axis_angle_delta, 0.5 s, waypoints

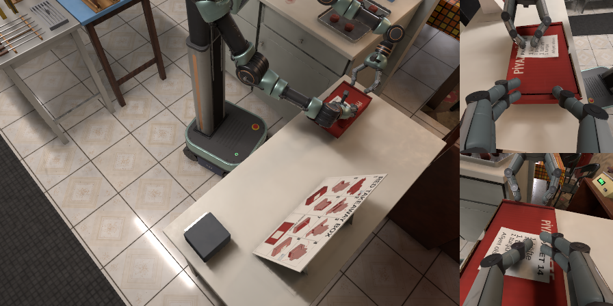R 598 -19 927, 20 81 -55, 98 -11 19, 11, tips 0 -14 145, 12 13 147, -12 14 147. L 603 110 934, -8 -71 -70, -96 24 -14, 50, tips 0 34 145, 12 -33 146, -12 -33 147. Base. Camera 611 -999 2024, -25 43 -87, 85 52 1

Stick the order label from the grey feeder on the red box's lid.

right position: -0.2 -0.1 -0.9; rotation: -0.38 0.92 -0.05 1.0; gripper: 1.3; thumb: 0.0 0.1 0.0; index: 0.0 0.0 0.0; middle: 0.0 0.5 0.2
left position: 0.0 0.0 -1.6; rotation: 0.86 -0.50 0.08 0.3; gripper: 5.0; thumb: 0.0 0.0 0.0; index: 0.0 0.0 0.0; middle: 0.0 0.0 0.0
base: 0.0 0.0 0.0
